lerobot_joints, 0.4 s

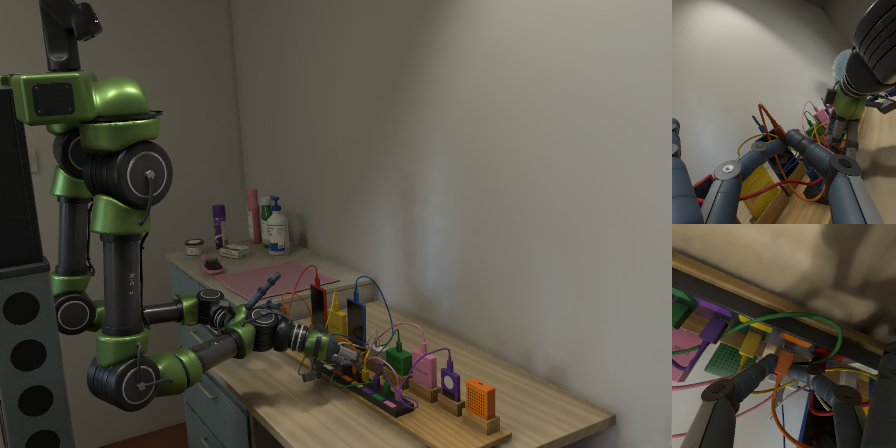R joints -21 -15 108 -69 -57 -61, 541 -176 56, 76 3 -65, -35 86 -37, 53, tips 0 -14 146, 12 102 130, -12 10 142. L joints 0 -17 102 81 -78 -45, 449 11 153, 62 -73 30, -46 -64 -61, 48, tips 0 10 146, 12 -103 128, -12 -6 144. Torso joints 583. Base. Camera -201 -1519 748, 46 86 -23, 88 -48 -5
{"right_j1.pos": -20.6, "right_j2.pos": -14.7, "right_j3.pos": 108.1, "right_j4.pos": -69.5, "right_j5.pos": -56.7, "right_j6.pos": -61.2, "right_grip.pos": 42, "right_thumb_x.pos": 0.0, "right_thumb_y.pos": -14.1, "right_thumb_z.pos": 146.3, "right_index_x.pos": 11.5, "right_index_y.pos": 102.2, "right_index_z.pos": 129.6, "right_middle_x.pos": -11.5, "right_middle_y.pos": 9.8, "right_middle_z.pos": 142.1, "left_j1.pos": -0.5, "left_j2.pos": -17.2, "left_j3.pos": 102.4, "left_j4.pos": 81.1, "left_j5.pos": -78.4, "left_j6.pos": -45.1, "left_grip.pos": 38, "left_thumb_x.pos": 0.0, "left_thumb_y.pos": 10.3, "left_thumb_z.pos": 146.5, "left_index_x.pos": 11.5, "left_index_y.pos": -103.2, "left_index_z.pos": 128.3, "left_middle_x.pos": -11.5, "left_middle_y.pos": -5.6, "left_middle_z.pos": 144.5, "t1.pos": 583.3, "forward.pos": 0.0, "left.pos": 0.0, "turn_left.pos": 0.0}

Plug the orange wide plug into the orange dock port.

{"right_j1.pos": -20.3, "right_j2.pos": -14.7, "right_j3.pos": 107.1, "right_j4.pos": -69.6, "right_j5.pos": -56.0, "right_j6.pos": -60.6, "right_grip.pos": 30, "right_thumb_x.pos": 0.0, "right_thumb_y.pos": 9.0, "right_thumb_z.pos": 135.1, "right_index_x.pos": 11.5, "right_index_y.pos": 103.6, "right_index_z.pos": 127.9, "right_middle_x.pos": -11.5, "right_middle_y.pos": -14.4, "right_middle_z.pos": 128.1, "left_j1.pos": -0.5, "left_j2.pos": -17.1, "left_j3.pos": 102.4, "left_j4.pos": 81.1, "left_j5.pos": -78.4, "left_j6.pos": -45.0, "left_grip.pos": 25, "left_thumb_x.pos": 0.0, "left_thumb_y.pos": 0.6, "left_thumb_z.pos": 143.2, "left_index_x.pos": 11.5, "left_index_y.pos": -103.4, "left_index_z.pos": 128.2, "left_middle_x.pos": -11.5, "left_middle_y.pos": 13.7, "left_middle_z.pos": 133.4, "t1.pos": 582.9, "forward.pos": 0.0, "left.pos": 0.0, "turn_left.pos": 0.0}
